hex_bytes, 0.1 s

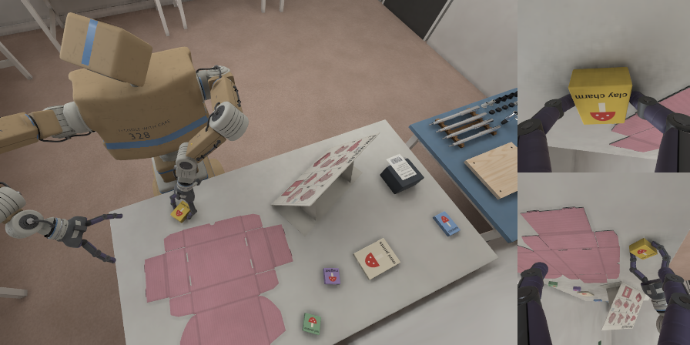R -458 853 220, 62 78 7, -11 0 99, 126, tips 0 -74 146, 0 74 147. L -293 1007 367, -24 91 -35, 83 0 -56, 59, tips 0 37 146, 0 -38 146. Base. Camera 1023, 2 88 48, 100 -2 0

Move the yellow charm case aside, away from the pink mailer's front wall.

8008008008008008000008008008008008008008027FB80480080080092C8007F4801800800800800800800
